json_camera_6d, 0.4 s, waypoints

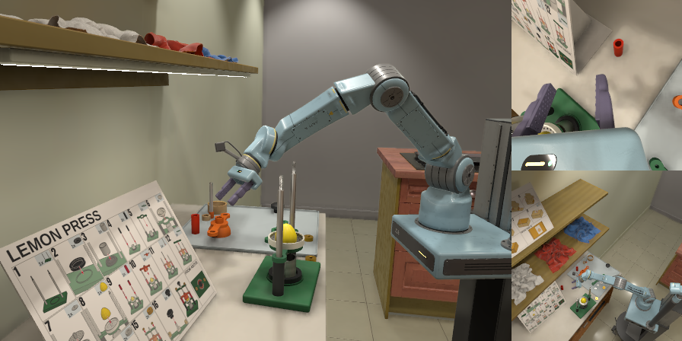R -87 63 1034, -65 70 -29, -53 -14 84, 57. Base. Camera 495, 1 -98 -22
{"arm": {"position": [-0.087, 0.063, 1.034], "rotation": [-0.550, -0.696, -0.461, -0.525, -0.141, 0.839], "gripper": 0.057}, "base": [0.000, 0.000, 0.000]}

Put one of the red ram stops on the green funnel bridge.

{"arm": {"position": [-0.203, 0.168, 1.094], "rotation": [-0.338, -0.774, -0.535, -0.722, -0.151, 0.675], "gripper": 0.057}, "base": [0.000, 0.000, 0.000]}
